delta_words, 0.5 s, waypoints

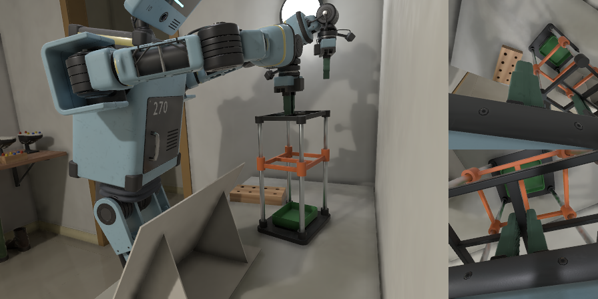R 207 76 904, 0 100 1, 63 -1 77, 11. L 383 -47 1064, -1 100 -1, -24 -1 -97, 0. Base. Camera 1176, -1 19 98, 100 6 0

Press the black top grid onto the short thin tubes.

R down 10 away 1 tipnear 1 close 11 L right 3 up 2 tipright 1 B500500500
